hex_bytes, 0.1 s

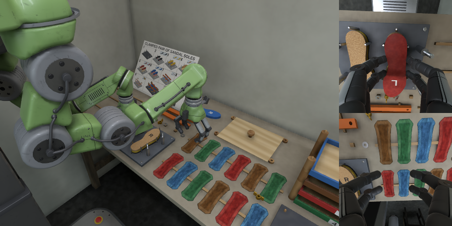R 79 584 659, 0 100 0, 74 0 -68, 57, tips 18 -36 138, 18 37 137, -18 37 137, -18 -37 137. L -188 651 784, 0 100 0, -75 0 66, 37, tips 19 28 146, 18 -24 146, -18 -27 146, -18 30 147. Base. Camera 709, -1 59 81, 100 1 0

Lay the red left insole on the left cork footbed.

8008008008008008008CF8008008008008008008008008008008008008077FC856800800800D3E800800800800800800800800800800800800800800800
